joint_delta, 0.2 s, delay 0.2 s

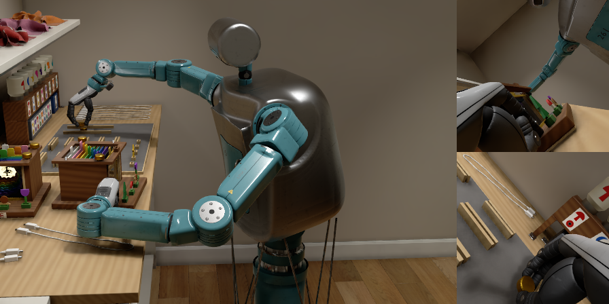R joints 131 80 -119 55 111 -57 -28, 527 -670 65, 0 0 -100, 100 -5 0, 16, tips 15 31 124, 24 63 125, 7 61 125. L joints 65 30 -50 69 140 -82 -87, 512 66 28, -24 -73 -63, 20 60 -77, 0, tips 21 -44 81, 17 -51 125, 6 -44 75. Torso joints 178. Base. Camera 705 1598 638, -30 -91 -30, -95 31 1

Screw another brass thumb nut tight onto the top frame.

R544566551720421438554485t502514495i499492498m500494497 L499500499499498500499500t500500500i500500499m500500500 B500500500
